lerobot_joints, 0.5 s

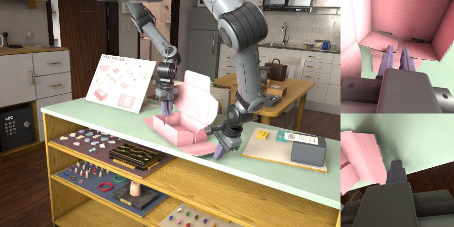R joints 12 53 -66 84 -34 -7 93, 255 -263 21, 0 42 -91, 1 -91 -42, 0. L joints 42 32 -104 99 -51 -50 55, 251 139 69, 9 5 -100, -100 0 -9, 17. Torso joints 646. Base. Camera -425 -1088 509, 47 83 -30, 88 -48 4
{"right_j1.pos": 11.6, "right_j2.pos": 52.9, "right_j3.pos": -66.5, "right_j4.pos": 84.2, "right_j5.pos": -33.8, "right_j6.pos": -6.5, "right_j7.pos": 93.4, "right_grip.pos": 0, "left_j1.pos": 42.1, "left_j2.pos": 32.1, "left_j3.pos": -103.9, "left_j4.pos": 98.8, "left_j5.pos": -50.7, "left_j6.pos": -50.4, "left_j7.pos": 55.1, "left_grip.pos": 18, "t1.pos": 646.0, "forward.pos": 0.0, "left.pos": 0.0, "turn_left.pos": 0.0}

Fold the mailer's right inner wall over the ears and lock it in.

{"right_j1.pos": 11.6, "right_j2.pos": 53.0, "right_j3.pos": -66.5, "right_j4.pos": 84.3, "right_j5.pos": -33.8, "right_j6.pos": -6.7, "right_j7.pos": 93.5, "right_grip.pos": 0, "left_j1.pos": 42.1, "left_j2.pos": 32.2, "left_j3.pos": -103.5, "left_j4.pos": 99.2, "left_j5.pos": -51.4, "left_j6.pos": -50.3, "left_j7.pos": 55.5, "left_grip.pos": 20, "t1.pos": 645.7, "forward.pos": 0.0, "left.pos": 0.0, "turn_left.pos": 0.0}
